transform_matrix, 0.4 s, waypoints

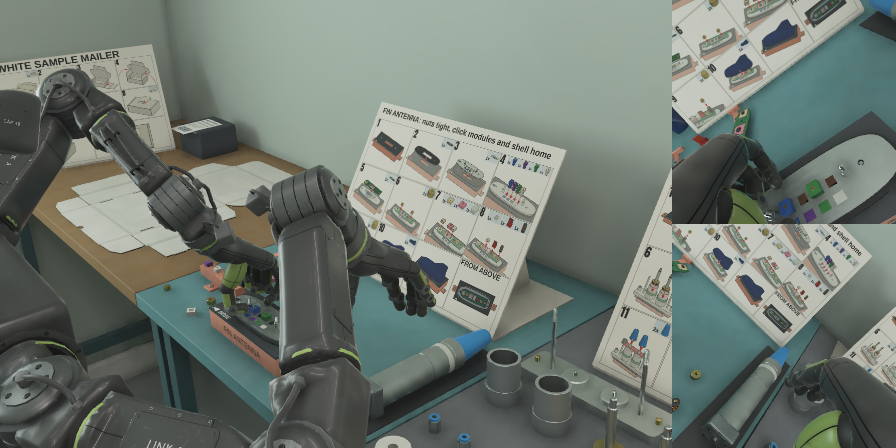R 410 -274 152, 0 1 -100, 98 18 1, 96, tips 15 -12 123, 21 106 124, 4 106 125, -13 107 122, -28 104 102. L 411 25 41, -6 -6 -100, -100 -1 7, 15, tips 17 -26 106, 17 -68 108, 6 -44 68, -10 -41 59, -22 -40 54. Base. Camera -93 -928 641, 53 75 -40, 80 -59 -6
right matrix: -0.178 0.984 0.004 0.410 0.984 0.178 0.008 -0.274 0.007 0.006 -1.000 0.152; gripper: 0.096; thumb: 0.015 -0.012 0.123; index: 0.021 0.106 0.124; middle: 0.004 0.106 0.125; ring: -0.013 0.107 0.122; little: -0.028 0.104 0.102
left matrix: 0.015 -0.998 -0.064 0.411 -0.998 -0.011 -0.060 0.025 0.060 0.065 -0.996 0.041; gripper: 0.015; thumb: 0.017 -0.026 0.106; index: 0.017 -0.068 0.108; middle: 0.006 -0.044 0.068; ring: -0.010 -0.041 0.059; little: -0.022 -0.040 0.054
base: 0.000 0.000 0.000

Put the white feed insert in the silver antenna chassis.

left matrix: 0.014 -0.998 -0.058 0.415 -0.998 -0.011 -0.056 0.038 0.056 0.058 -0.997 0.063; thumb: 0.018 -0.026 0.107; index: 0.018 -0.067 0.108; middle: 0.006 -0.043 0.074; ring: -0.010 -0.041 0.063; little: -0.021 -0.039 0.059
